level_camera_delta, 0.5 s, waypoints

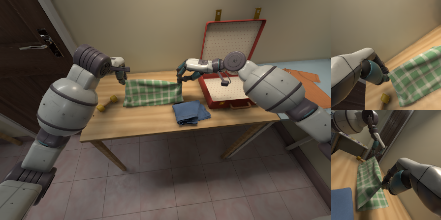R 84 479 541, -47 87 16, -82 -50 30, 0, tips 17 62 148, 31 65 154, 5 67 154. L -211 463 522, 0 99 13, 4 13 -99, 0, tips 20 -51 154, 30 -64 155, 6 -56 152. Base. Head -6 54. Camera 598, 0 81 59, 100 0 0

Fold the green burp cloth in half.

R497519520499497496500t508520490i498481491m501489495 L495524527493499500500t506463483i498527487m501507496 B500500500
